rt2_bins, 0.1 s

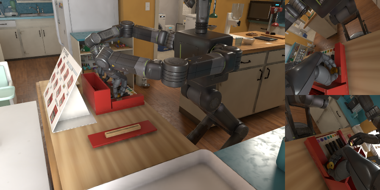R 483 -261 954, 16 -3 -99, -39 92 -9, 17, tips 13 30 124, 24 63 125, 7 62 124, -10 40 61, -21 40 55. L 484 -23 954, 14 -8 -99, 87 49 9, 17, tips 16 -31 124, 23 -63 125, 6 -63 125, -10 -40 61, -21 -40 55. Base. Camera 835 928 1416, -41 -81 -42, -89 45 1

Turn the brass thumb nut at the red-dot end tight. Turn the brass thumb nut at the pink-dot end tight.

0 128 128 127 129 129 103 251 127 124 131 128 130 129 128 130 129 128 128 128 128 128 128 128 128 128 129 127 102 251 128 132 130 129 126 129 128 126 129 128 128 128 128 127 127 128 128 128
